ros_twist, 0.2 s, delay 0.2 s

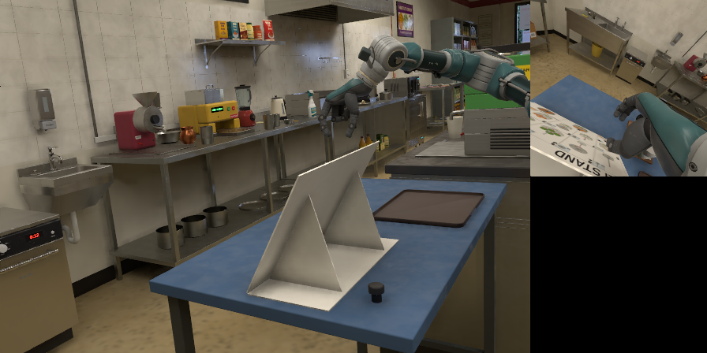R 580 -58 301, 5 24 -97, 100 2 6, 41, tips 15 19 124, 23 74 125, 7 74 125, -10 40 66, -21 39 59. Base. Camera 63 1018 440, 56 -80 -20, -83 -55 -9

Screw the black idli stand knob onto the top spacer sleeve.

twist: {linear: {x: -0.138, y: 0.197, z: 0.006}, angular: {x: -0.16, y: -0.04, z: 0.41}}
gripper: {position: 0.042}
thumb: {thumb_x: 0.000, thumb_y: 0.000, thumb_z: 0.000}
index: {index_x: 0.000, index_y: 0.000, index_z: 0.000}
middle: {middle_x: 0.000, middle_y: 0.000, middle_z: 0.000}
ring: {ring_x: 0.000, ring_y: 0.000, ring_z: 0.000}
little: {little_x: 0.000, little_y: 0.000, little_z: 0.000}
cmd_vel: {linear: {x: 0.000, y: 0.000}, angular: {z: 0.00}}
